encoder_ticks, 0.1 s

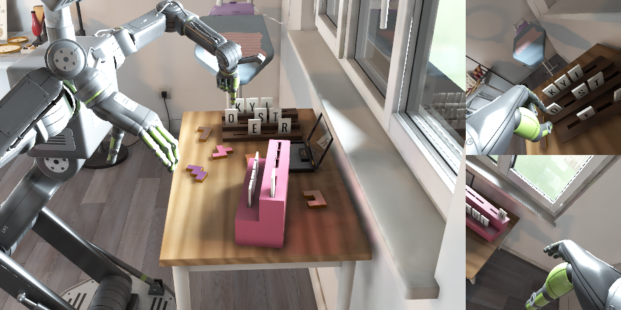R joints 106 97 -61 125 -83 95 -150, 316 -395 365, 0 0 -100, 100 0 0, 96, tips 15 -12 123, 21 106 124, 4 106 125, -13 107 122, -28 104 102. L joints 112 65 -122 112 71 -105 142, 401 424 153, 0 1 -100, 15 -99 -1, 10, tips 15 -29 124, 15 -64 126, 6 -43 75, -10 -40 66, -21 -39 59. Torso joints 377. Base. Camera 572 -1181 812, -10 87 -48, 99 10 -2
3249,3147,1359,3473,1101,3133,338,96,15,-12,123,21,106,124,4,106,125,-13,107,122,-28,104,102,3323,2787,655,3323,2860,850,3667,10,15,-29,124,15,-64,126,6,-43,75,-10,-40,66,-21,-39,59,377,0,0,2048

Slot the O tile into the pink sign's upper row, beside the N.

3249,3147,1359,3473,1101,3133,337,96,15,-12,123,21,106,124,4,106,125,-13,107,122,-28,104,102,3313,2851,641,3313,2801,877,3613,11,15,-29,124,15,-65,126,6,-43,75,-10,-40,66,-22,-39,59,377,0,0,2048
